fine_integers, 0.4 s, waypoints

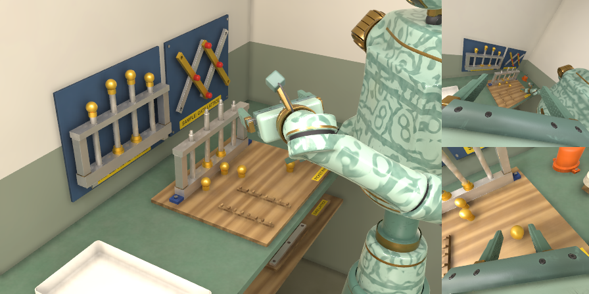R 149 -456 79, 36 -65 -66, -87 -49 0, 54. L 483 204 620, -4 -98 -19, -98 0 20, 110. Base. Camera 806 1083 1057, -21 -84 -49, -97 25 0
14886,-45609,7941,21877,-12878,9861,5382,48270,20396,62050,14210,-12043,9489,11000,0,0,0

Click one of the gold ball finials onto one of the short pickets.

15803,-47323,4321,21885,-12882,9853,5382,48322,20340,62042,14213,-12043,9485,11000,2,-3,5
